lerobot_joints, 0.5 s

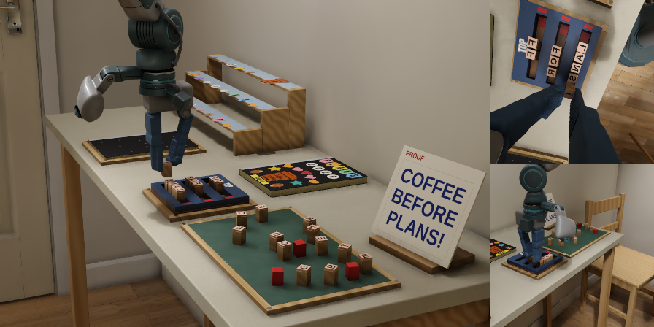R joints -20 58 80 0 41 -50, 638 223 56, 0 -1 -100, -95 33 0, 15. Torso joints 266. Camera -233 -922 502, 66 69 -30, 73 -69 0
{"j1.pos": -20.3, "j2.pos": 58.5, "j3.pos": 80.3, "j4.pos": -0.5, "j5.pos": 40.9, "j6.pos": -50.2, "grip.pos": 16, "t1.pos": 265.6}

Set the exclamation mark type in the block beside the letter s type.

{"j1.pos": -20.4, "j2.pos": 58.9, "j3.pos": 80.4, "j4.pos": -0.5, "j5.pos": 40.5, "j6.pos": -50.2, "grip.pos": 13, "t1.pos": 265.6}
